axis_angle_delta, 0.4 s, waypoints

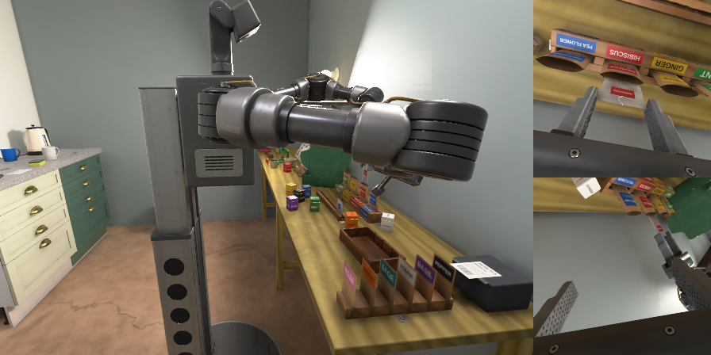R 581 -44 250, 43 81 -41, -78 56 29, 110. L 630 264 201, 0 2 -100, -4 100 2, 56. Base. Camera 116 -837 483, 7 96 -28, 100 -7 -1

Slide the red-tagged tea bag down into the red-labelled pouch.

right position: 0.0 0.0 0.0
left position: 0.0 0.0 -3.3; gripper: 5.4
base: 0.0 0.0 0.0
